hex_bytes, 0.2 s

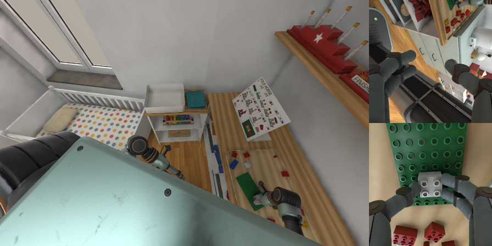R 428 833 15, 2 100 1, 93 -2 36, 25, tips 0 -21 144, 12 21 146, -12 21 146. L -31 596 98, 63 68 -37, 62 -73 -30, 39, tips 0 29 146, 12 -28 147, -12 -28 147. Base. Camera 868, 0 84 54, 100 0 0

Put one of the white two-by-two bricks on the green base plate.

80A7FF839800800800EAB8007F6816800800800800800800800800800800800800B05800800800800800800800800800800800800
